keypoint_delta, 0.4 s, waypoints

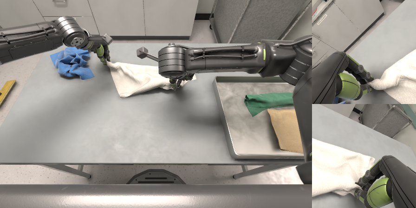R 79 452 378, 0 100 1, 50 -1 86, 0, tips 18 32 123, 23 46 124, 5 43 123, -10 43 56, -22 42 51. L -221 460 513, 0 100 0, -15 0 -99, 0, tips 15 -35 126, 27 -49 125, 6 -50 127, -10 -43 56, -22 -41 51. Base. Head 0 58. Camera 1326, 0 85 53, 100 0 0

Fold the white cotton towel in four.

R505460498499500498497501499t500525490i496488495m499491495r500500500l501499500 L499458482500500501500500501t504466485i493513494m498517491r500500500l500500500 B500500500
